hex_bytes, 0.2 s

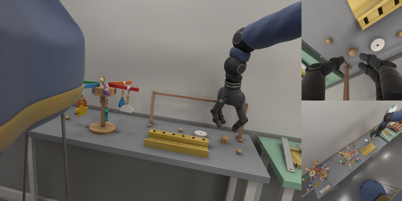R 354 312 885, 16 96 25, -66 -9 74, 40, tips 0 -32 176, 15 31 178, -15 31 178. Base. Camera 404, 2 26 97, 100 -9 0

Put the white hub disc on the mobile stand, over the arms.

8008008008008008008198006F284D80093584080094E84C800800800
